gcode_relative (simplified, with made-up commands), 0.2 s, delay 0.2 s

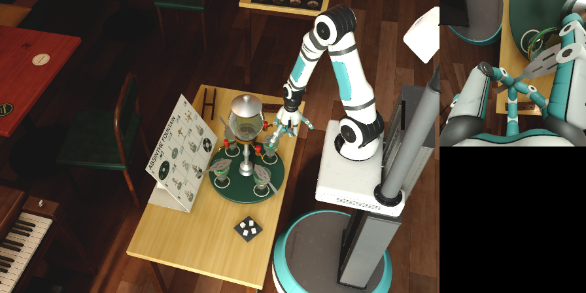R 326 -198 148, 4 4 -100, 70 -71 0, 7, tips 0 -11 132, 105 -34 136, 7 9 132, -7 10 132, -106 -34 134. Base. Camera 204 1054 1609, 21 -59 -78, -96 -27 -5

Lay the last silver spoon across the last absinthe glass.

G91 G1 X-0.5 Y0.0 Z-0.1 A0.0 B0.0 C0.0 S3.2
